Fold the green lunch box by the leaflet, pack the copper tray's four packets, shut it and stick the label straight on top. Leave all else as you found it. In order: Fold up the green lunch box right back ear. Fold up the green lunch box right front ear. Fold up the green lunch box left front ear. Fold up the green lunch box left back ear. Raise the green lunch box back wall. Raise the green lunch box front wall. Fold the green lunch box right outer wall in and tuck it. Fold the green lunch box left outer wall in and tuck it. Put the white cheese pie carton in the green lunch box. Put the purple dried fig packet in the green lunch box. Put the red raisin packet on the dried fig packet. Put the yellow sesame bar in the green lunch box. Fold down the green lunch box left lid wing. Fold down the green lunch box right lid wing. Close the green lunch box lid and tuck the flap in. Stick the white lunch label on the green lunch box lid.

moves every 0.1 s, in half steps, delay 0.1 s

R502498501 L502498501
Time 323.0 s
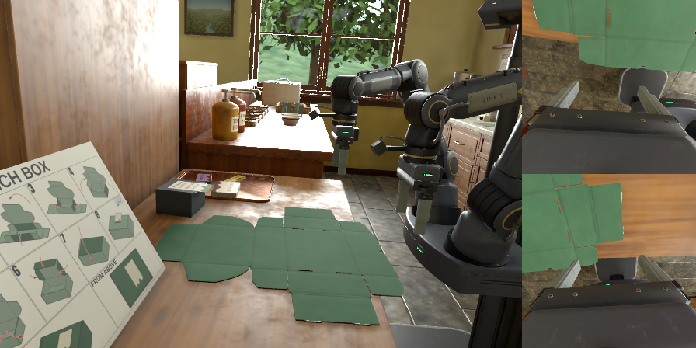C515 R559568527500600500505500600110e620499576 L581573441500600500505500600110e655494454

R502494501 L502492501
R502482501e500482500 L502480501e500482500
R503468502e500468500 L503468502e500468500
R502468504e500464500 L503468502e498464499
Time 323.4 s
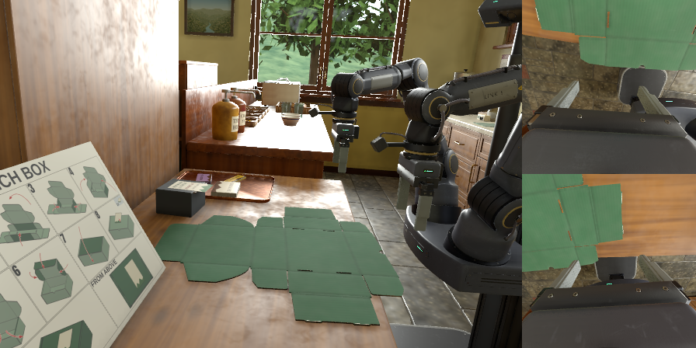C515 R559563527500600500505500600110e620495576 L581569440500600500505500600110e655491454

R501482503e500480500 L502482501e498480499
R502492501 L501492503
hold
hold
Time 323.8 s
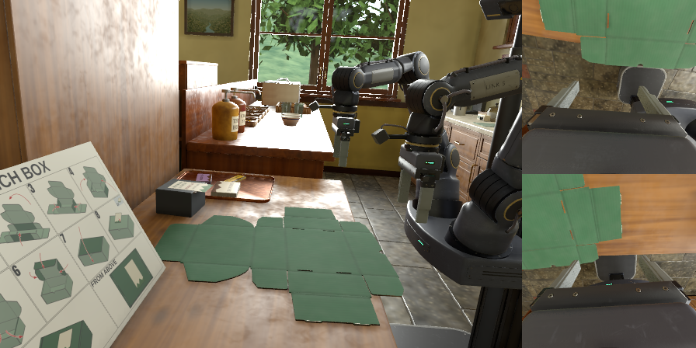C515 R559562527500600500505500600110e620493576 L581567441500600500505500600110e655488454

hold
L502498501
B501504500
B504514501
B507528502
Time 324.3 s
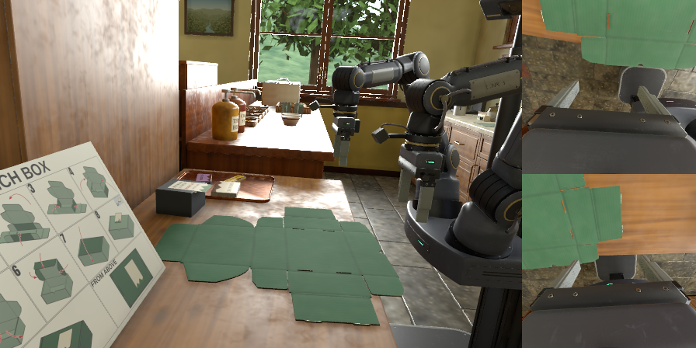C515 R559562526500600500505500600110e620493573 L580567439500600500505500600110e655488452

B510541503
B513550504
B515557504
B515559504
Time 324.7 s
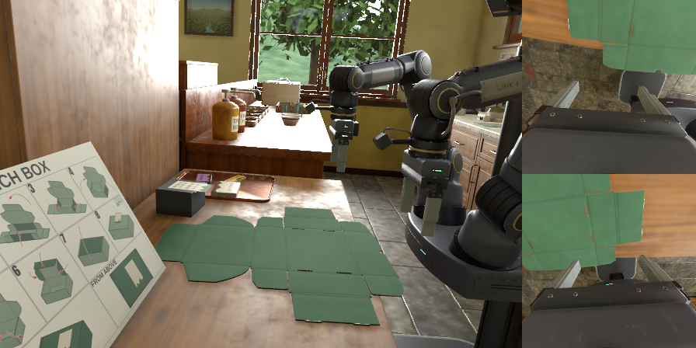C515 R552562501500600500504500600110e613493553 L574567415500600500504500600110e649488432

B515560504
B514555504
B512547504
B509535503
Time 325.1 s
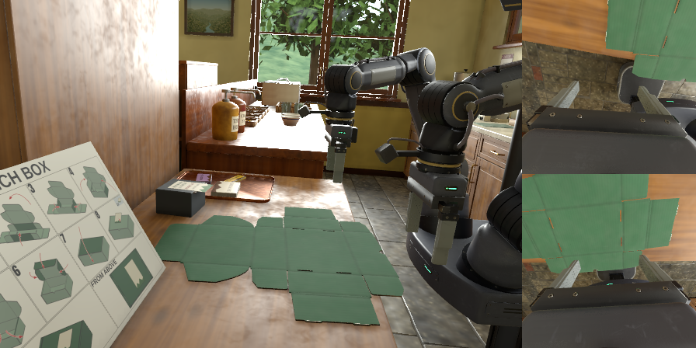C515 R546562480500600500503500600110e606493530 L569568393500600500503500600110e644488409

B505521501
hold
hold
hold
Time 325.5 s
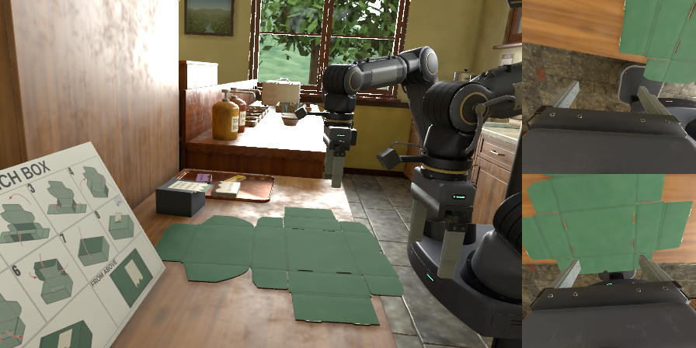C515 R545562475500600500503500600110e605493525 L568567389500600500503500600110e642488404

hold
hold
hold
hold
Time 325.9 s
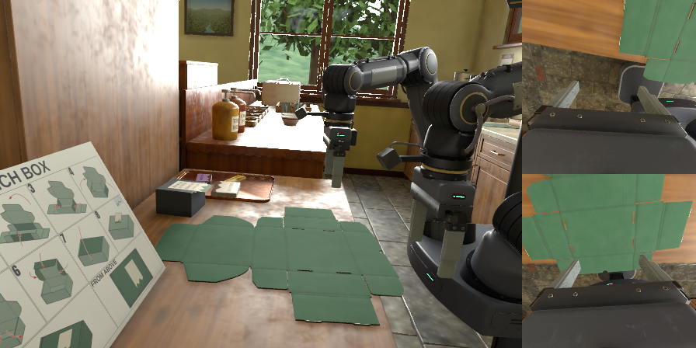C515 R545562475500600500503500600110e604493524 L568567388500600500503500600110e642488404

R483508537497500501460 L485510541500500500482
R463516571496500499460 L468522579
R452522593496500499460 L456528600
R453520586494500501500 L459528595
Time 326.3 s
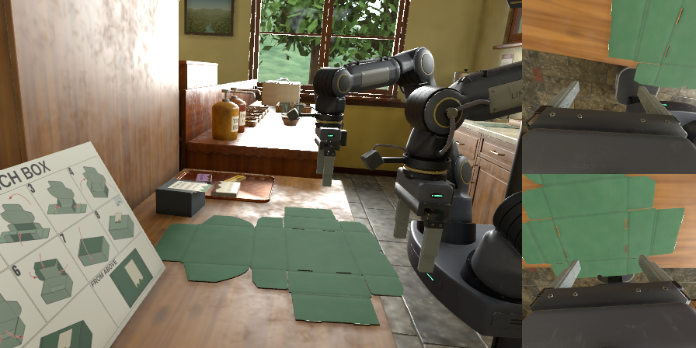C515 R538565486501600498502502600109e603493530 L562571401501600500503500600096e637489402

R453520586494500501500 L459528595
R453522586494500501468 L460528598
R454528578 L459528595
R454536570497502501500 L460528594
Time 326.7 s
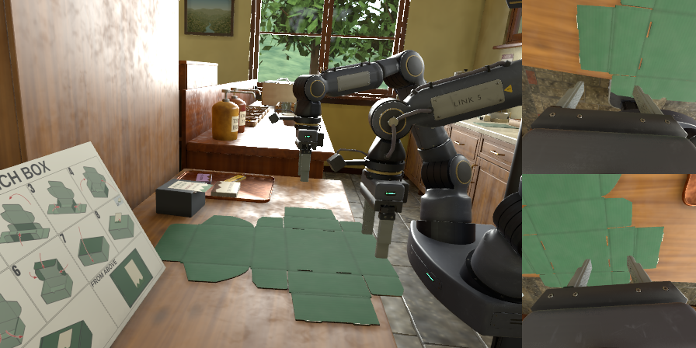C515 R528570504500600494503506600063e599496537 L553578421501600500502500600092e623490403

R455550554497500501500 L460526594
R458560539497500501500 L460526594
R464568519 L459528593
R468572505 L459528593
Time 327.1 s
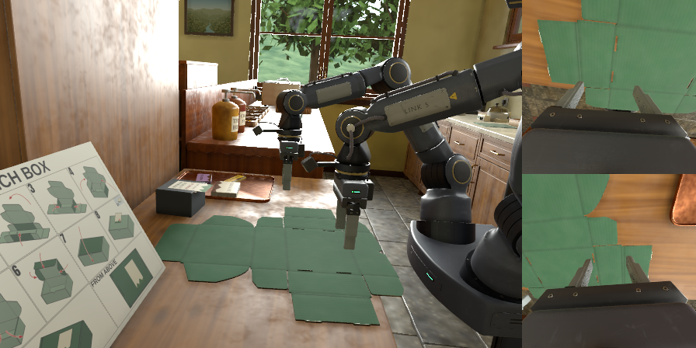C515 R518583513501600492503508600063e590502539 L544584441501600500503500600092e607494408

R470574495 L461530589
R473568494 L465534582
R484544495 L476548563
R496516499 L486560536501500503500
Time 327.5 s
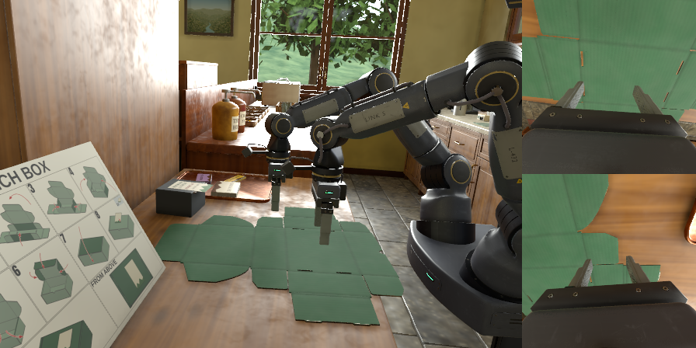C515 R513597512501600492503508600063e582508537 L536592458501600500503500600092e593499417

L497560512
L501552503
L501538498
L501526498
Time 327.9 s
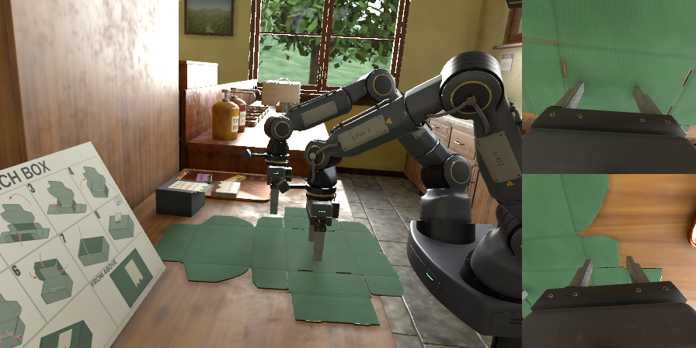C515 R513597512500600492503508600063e582508537 L536604460500600500503500600092e588502419

hold
L503508499
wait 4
R503496499
hold
